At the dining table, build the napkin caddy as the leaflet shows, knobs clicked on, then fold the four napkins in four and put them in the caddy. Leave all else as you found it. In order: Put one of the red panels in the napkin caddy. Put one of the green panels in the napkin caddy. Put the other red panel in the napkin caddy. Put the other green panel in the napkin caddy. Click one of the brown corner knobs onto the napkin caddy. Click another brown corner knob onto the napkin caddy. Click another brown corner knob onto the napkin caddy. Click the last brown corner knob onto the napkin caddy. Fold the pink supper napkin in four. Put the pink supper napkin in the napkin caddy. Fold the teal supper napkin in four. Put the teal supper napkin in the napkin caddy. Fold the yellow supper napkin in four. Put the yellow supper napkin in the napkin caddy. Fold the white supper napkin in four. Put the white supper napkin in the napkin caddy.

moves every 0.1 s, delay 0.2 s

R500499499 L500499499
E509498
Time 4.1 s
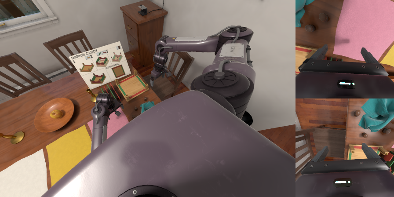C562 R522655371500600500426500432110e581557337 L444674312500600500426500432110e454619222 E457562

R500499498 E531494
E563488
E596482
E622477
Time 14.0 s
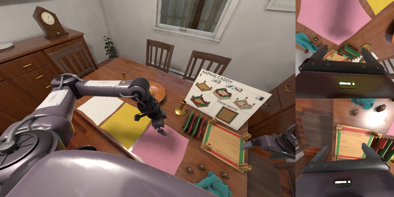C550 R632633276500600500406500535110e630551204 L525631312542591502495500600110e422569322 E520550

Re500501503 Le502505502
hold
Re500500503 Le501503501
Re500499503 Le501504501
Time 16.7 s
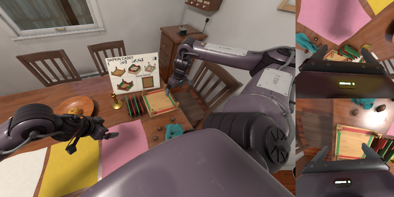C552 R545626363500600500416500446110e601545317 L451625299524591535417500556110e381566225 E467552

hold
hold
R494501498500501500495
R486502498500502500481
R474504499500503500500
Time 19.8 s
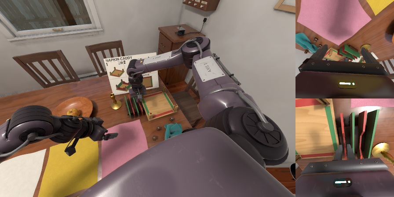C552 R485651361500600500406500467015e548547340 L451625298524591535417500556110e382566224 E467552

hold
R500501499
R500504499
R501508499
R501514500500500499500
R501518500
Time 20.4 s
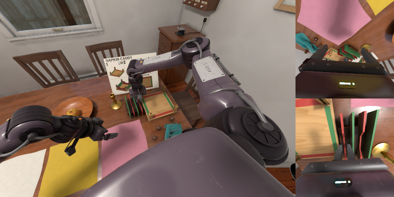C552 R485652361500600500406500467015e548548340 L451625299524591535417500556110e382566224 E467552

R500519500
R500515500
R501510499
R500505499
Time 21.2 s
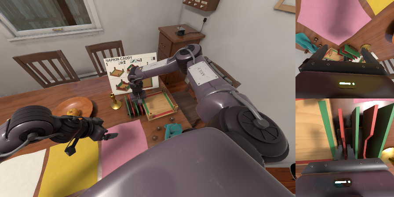C552 R485662362501600500406500467015e545554340 L451625299524591535417500556110e382566224 E467552

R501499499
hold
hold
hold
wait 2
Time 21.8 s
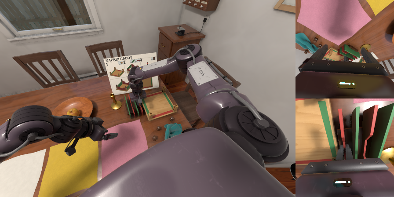C552 R485662362501600500406501467005e545554340 L451625298524591535417500556110e382566224 E467552

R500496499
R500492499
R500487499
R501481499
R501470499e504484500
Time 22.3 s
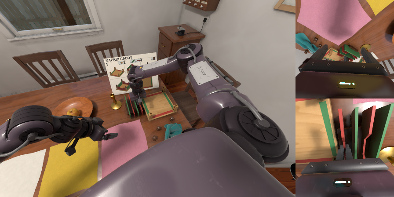C552 R485659362500600500406500467005e546552340 L451625298524591535417500556110e382566224 E467552

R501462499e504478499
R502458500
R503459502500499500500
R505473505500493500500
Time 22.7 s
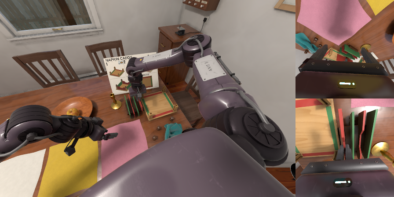C552 R486643362500600500406500467005e549543340 L451624299524591535417500556110e382565224 E467552

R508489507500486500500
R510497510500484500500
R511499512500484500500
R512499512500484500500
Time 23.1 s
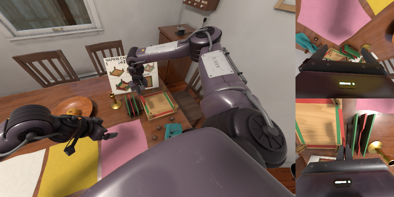C552 R489636366500600500413500451005e553539339 L451624299524591535417500556110e382565224 E467552

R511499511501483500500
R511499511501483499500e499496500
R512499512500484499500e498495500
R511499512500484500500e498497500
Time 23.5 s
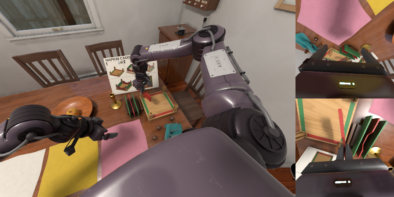C552 R494637371501600500428501431005e554538339 L451625298524591535417500556110e382566224 E467552

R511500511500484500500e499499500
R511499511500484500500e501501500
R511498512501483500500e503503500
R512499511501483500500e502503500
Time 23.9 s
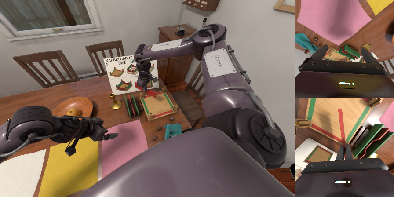C552 R499637377500600500447500415005e555538339 L451625298524591535417500556110e382566224 E467552

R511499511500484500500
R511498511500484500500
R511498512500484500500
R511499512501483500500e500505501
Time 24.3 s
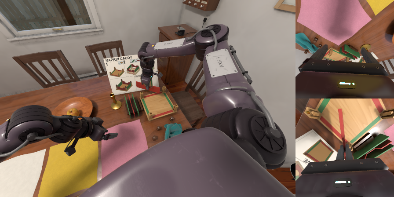C552 R503637382500600501471501404005e557537339 L451625298524591535417500556110e382566224 E467552

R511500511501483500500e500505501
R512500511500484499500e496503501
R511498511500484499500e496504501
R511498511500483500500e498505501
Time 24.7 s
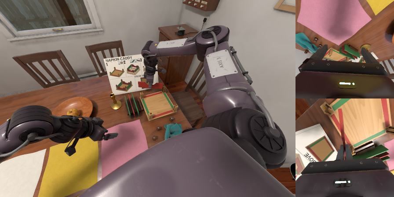C552 R508637388500600501496501400005e557539339 L451625298524591535417500556110e382566224 E467552

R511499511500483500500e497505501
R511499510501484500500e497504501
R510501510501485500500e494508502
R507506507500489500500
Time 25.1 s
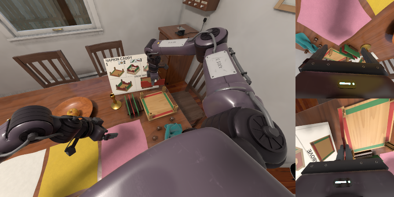C552 R513637394500600501522501402005e558540339 L451625298524591535417500556110e382566224 E467552

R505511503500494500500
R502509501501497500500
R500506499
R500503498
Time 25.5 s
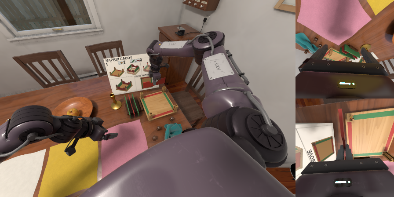C552 R516641396500600501533501406005e557543339 L451625298524591535417500556110e382566224 E467552

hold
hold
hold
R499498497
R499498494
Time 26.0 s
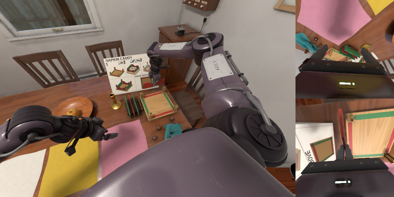C552 R516642396500600501533501406005e557544339 L451625298524591535417500556110e382566224 E467552

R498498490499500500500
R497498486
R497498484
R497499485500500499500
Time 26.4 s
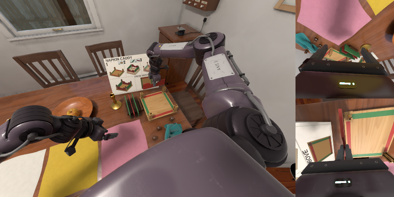C552 R515642393500600501533501406005e559543339 L451625298524591535417500556110e382566224 E467552

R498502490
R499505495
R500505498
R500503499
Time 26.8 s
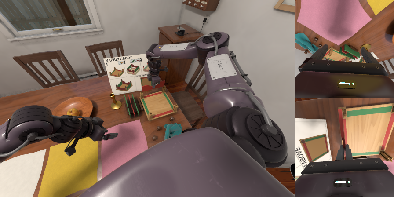C552 R514643389501600500533500406005e561543339 L451625299524591535417500556110e382566224 E467552

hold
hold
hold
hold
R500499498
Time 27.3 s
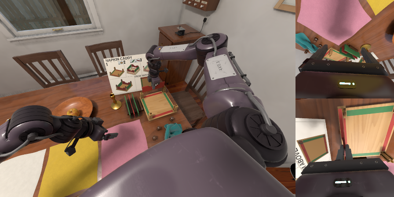C552 R514644389501600500533500406005e560544339 L451625298524591535417500556110e382566224 E467552

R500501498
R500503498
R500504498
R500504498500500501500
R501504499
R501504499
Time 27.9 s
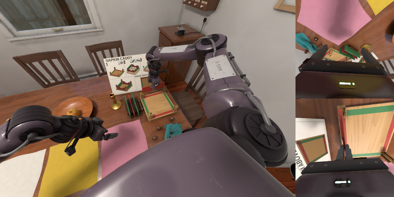C552 R514646389501600500533500406005e560545339 L451625298524591535417500556110e382566224 E467552

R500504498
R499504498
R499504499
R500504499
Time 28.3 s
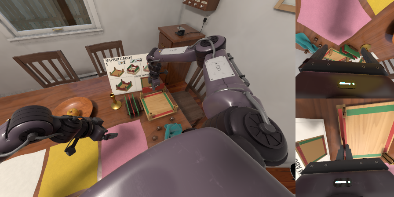C552 R514648388500600500533500406005e560546339 L451625298524591535417500556110e382566224 E467552

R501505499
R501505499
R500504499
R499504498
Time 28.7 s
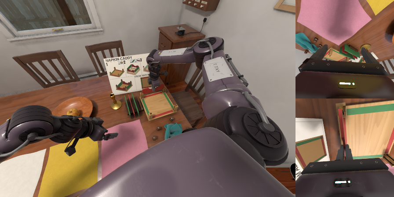C552 R514651389500600500533500406005e559548339 L451625298524591535417500556110e382566224 E467552

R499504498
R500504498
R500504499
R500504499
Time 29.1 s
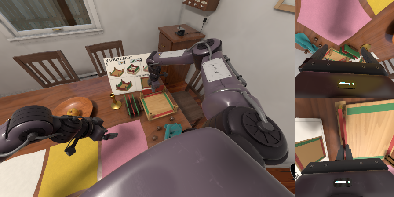C552 R514653389500600500533500406005e559549339 L451625298524591535417500556110e382566224 E467552

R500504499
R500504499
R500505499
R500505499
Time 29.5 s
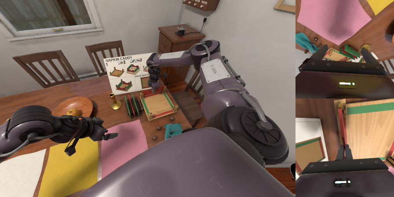C552 R514656389500600500533500406005e558550340 L451625298524591535417500556110e382566224 E467552

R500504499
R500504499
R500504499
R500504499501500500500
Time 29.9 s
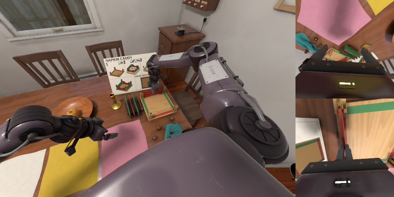C552 R514658389500600500533500406005e557552340 L451625299524591535417500556110e382566224 E467552

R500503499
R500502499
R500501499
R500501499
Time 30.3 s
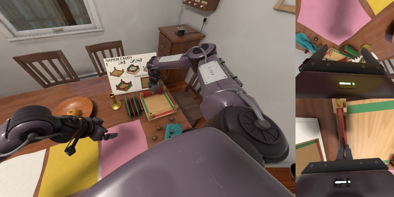C552 R514660389500600501533501406005e557553340 L451625299524591535417500556110e382566224 E467552

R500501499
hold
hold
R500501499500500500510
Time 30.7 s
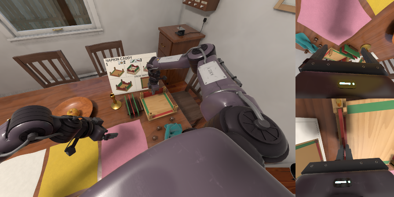C552 R514661389500600501533501406005e557553340 L451625299524591535417500556110e382566224 E467552

hold
hold
hold
hold
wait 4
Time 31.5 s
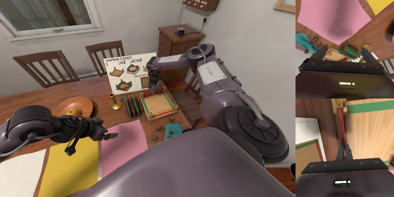C552 R514661389500600501533501406015e556553340 L451625299524591535417500556110e382566224 E467552

hold
R500496498
R500492498
R500485498
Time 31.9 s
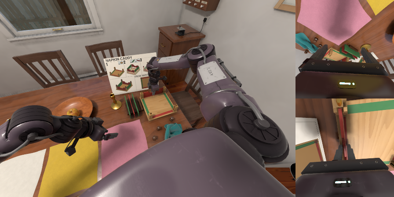C552 R514661389500600501533501406015e557553340 L451625298524591535417500556110e382566224 E467552

R500474499
R500467498
R497465496500501500500
R494470493500505500500
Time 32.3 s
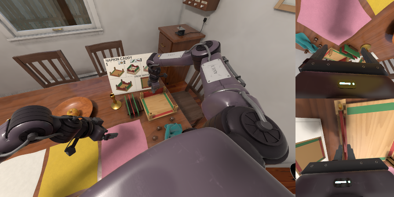C552 R514651388500600501533501406015e560548339 L451625298524591535417500556110e382566224 E467552

R491482492500510500500
R490492491500515500500
R489497490499517500500
R488498489499517500500
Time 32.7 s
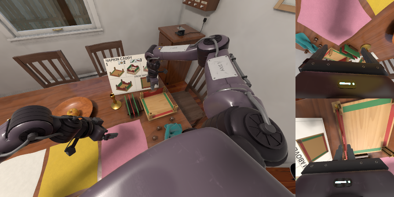C552 R510643386500600501519501402015e562545339 L451625299524591535417500556110e382566224 E467552

R487499487500516500500
R487500487500516500500
R487499488500517500500
R487499487500517500500
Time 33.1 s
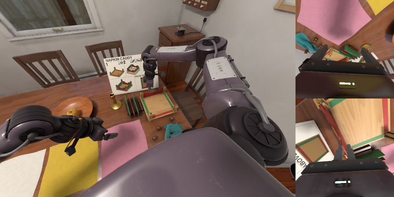C552 R505643381500600500494500400015e560547339 L451625298524591535417500556110e382566224 E467552

R488499488500516500500
R487499488500516500500
R487499487500517500500
R487499488500517500500e488497501
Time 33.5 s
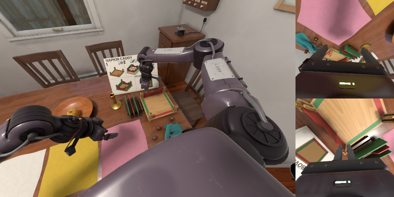C552 R499642376500600500468500405015e558548339 L451625298524591535417500556110e382566224 E467552

R487499488500516500500e489495502
R487499488500516500500e491499502
R488500488500517500500e490503501
R488499488500517500500e490501501
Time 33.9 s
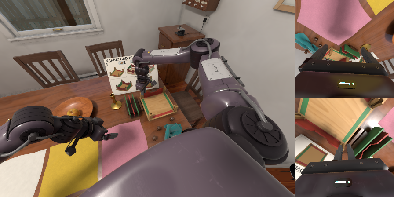C552 R493643371500600500445500416015e555548340 L451626299524591535417500556110e382566224 E467552

R487498488500516501500e488498500
R487499488500516500500e489496501
R487499488500517500500
R487499488500517500500
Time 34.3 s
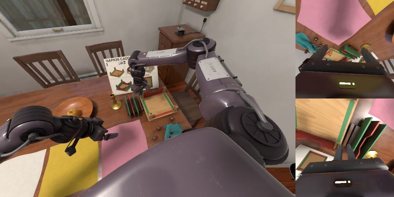C552 R487643366500600500426500433015e551547340 L451626298524591535417500556110e382566224 E467552

R488500488500517500500
R488500489500516500500
R490502490500516500500
R492507492500514501500
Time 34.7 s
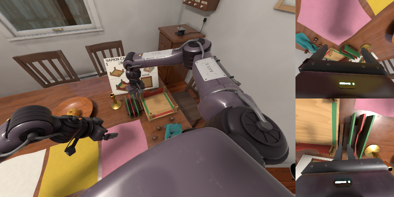C552 R482643362500600500411500454015e548549340 L451625299524591535417500556110e382566224 E467552

R494515493500508501500
R496518495500502500500
R499514498
R500508499
